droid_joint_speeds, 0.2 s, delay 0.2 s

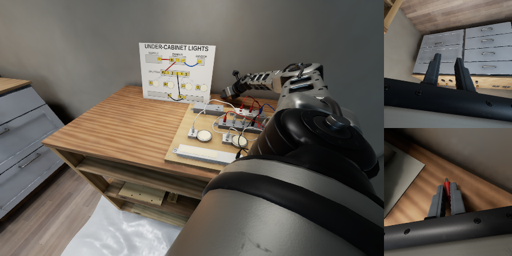R joints 98 90 -127 50 -34 28 -49, 390 -775 18, 68 -27 -69, -36 -93 0, 10. L joints 131 69 -112 92 -86 72 17, 531 399 257, 58 -5 -82, 8 100 0, 26. Torso joints 398. Base. Head -52 41. Camera 92 -66 399, 46 -60 -66, -79 -61 0

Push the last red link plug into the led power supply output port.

[0.10, 0.13, 0.60, 0.33, -1.83, 0.58, 1.69, 1.00, 0.00, 0.00, 0.00, 0.00, 0.00, 0.00, 0.01, 0.77, 0.000, 0.000, 0.000, 0.00, 0.00, 0.00]
